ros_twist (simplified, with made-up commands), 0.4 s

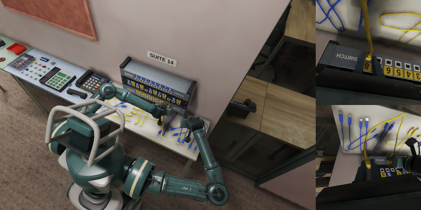R 449 -301 1009, 48 20 -85, -38 92 0, 14. L 565 -121 904, 72 -1 -69, 1 100 0, 22. Base. Camera -128 -345 1929, 54 23 -81, 44 -90 4

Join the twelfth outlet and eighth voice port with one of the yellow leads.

right_twist: {linear: {x: 0.071, y: 0.130, z: -0.017}, angular: {x: -0.06, y: 0.17, z: -0.40}}
right_gripper: {position: 0.000}
left_twist: {linear: {x: -0.110, y: 0.074, z: 0.119}, angular: {x: 0.01, y: 0.08, z: -0.08}}
left_gripper: {position: 0.022}
cmd_vel: {linear: {x: 0.000, y: 0.000}, angular: {z: 0.000}}
